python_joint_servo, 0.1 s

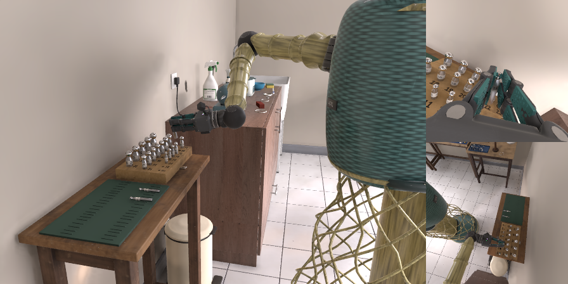R joints 102 66 42 137 -15 90 105, 652 -364 161, 93 -32 -17, -28 -93 23, 14. Torso joints 694. Camera 631 941 510, -9 -95 -31, -100 9 0
arm.servo_j([1.779, 1.147, 0.725, 2.398, -0.264, 1.566, 1.838])
arm.gripper.move(0.014)
torso.move(0.694)

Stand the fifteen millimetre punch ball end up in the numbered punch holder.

arm.servo_j([1.659, 1.188, 0.710, 2.354, -0.479, 1.611, 2.082])
arm.gripper.move(0.000)
